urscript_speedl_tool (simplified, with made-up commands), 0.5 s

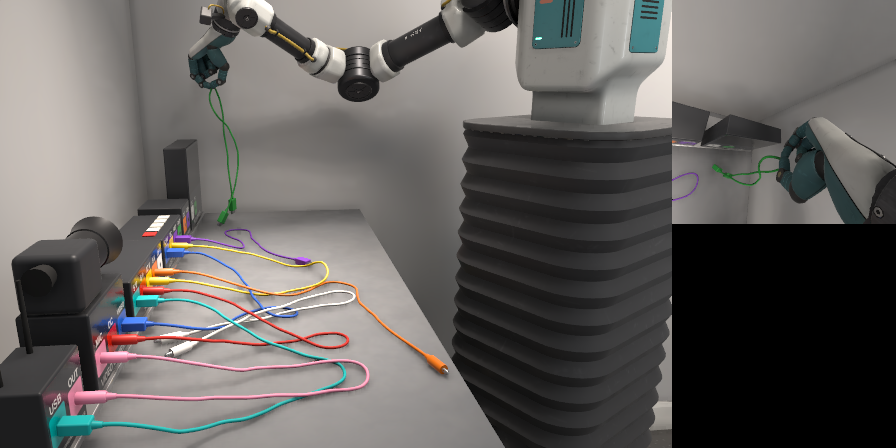R -275 30 1252, 11 96 24, -92 0 40, 0, tips 17 43 107, 19 54 109, 7 45 63, -10 43 56, -22 42 51. Base. Camera 1132, 0 26 96, 100 0 0

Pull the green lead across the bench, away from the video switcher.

speedl(in_tool([0.000, -0.001, 0.010, 0.00, 0.00, 0.00]), a=5)
rq_move(255)
set_thumb([0.000, 0.000, 0.000])
set_index([0.000, 0.000, 0.000])
set_middle([0.000, 0.000, 0.000])
set_ring([0.000, 0.000, 0.000])
set_little([0.000, 0.000, 0.000])
set_base([0.000, 0.000, 0.000])
